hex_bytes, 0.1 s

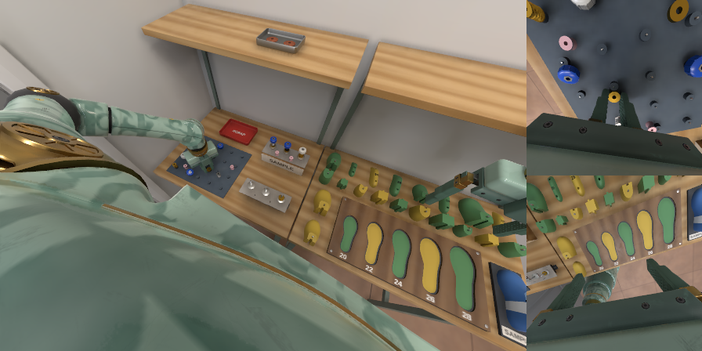R 402 338 113, 0 100 0, 84 0 -54, 110. L -230 617 403, 0 100 0, 83 0 56, 20. Base. Head 32 59. Camera 631, 0 86 51, 100 0 0

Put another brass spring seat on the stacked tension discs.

8008008008008008000007D182278D800801871E89800800800800800
